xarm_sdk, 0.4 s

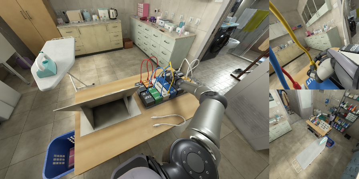R 574 -558 883, 84 48 -26, 50 -87 1, 3, tips 15 28 90, 15 48 92, 6 38 53, -8 36 47. Base. Head -28 48. Camera 120 -40 1376, 59 -31 -74, -47 -88 0
arm.set_servo_cartesian([574.4, -558.4, 883.2, 176.9, -74.6, 32.9])
arm.set_gripper_position(31)
arm.move_thumb(14.6, 27.7, 90.1)
arm.move_index(15.3, 48.2, 91.7)
arm.move_middle(5.5, 38.2, 52.8)
arm.move_ring(-8.3, 35.9, 47.4)
base.move(0.0, 0.0, 0.0)
head.move(-28.0, 47.9)

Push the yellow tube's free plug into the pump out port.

arm.set_servo_cartesian([596.6, -561.5, 878.2, 180.2, -73.1, 27.4])
arm.set_gripper_position(0)
arm.move_thumb(16.9, 44.9, 80.2)
arm.move_index(19.3, 32.3, 80.5)
arm.move_middle(5.5, 38.2, 52.7)
arm.move_ring(-8.3, 35.7, 47.5)
base.move(0.0, -0.1, 0.0)
head.move(-27.9, 47.9)
